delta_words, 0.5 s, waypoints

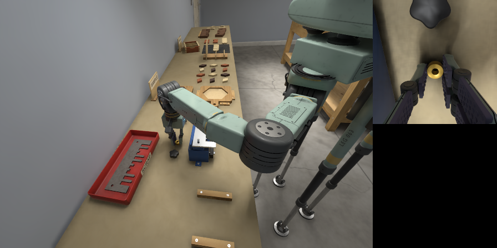R -85 541 531, 0 100 0, -98 0 21, 20. Base. Camera 565, -5 65 76, 100 8 0

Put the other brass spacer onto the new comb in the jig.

R right 33 up 97 near 31 ccw 7 close 20 B500500500
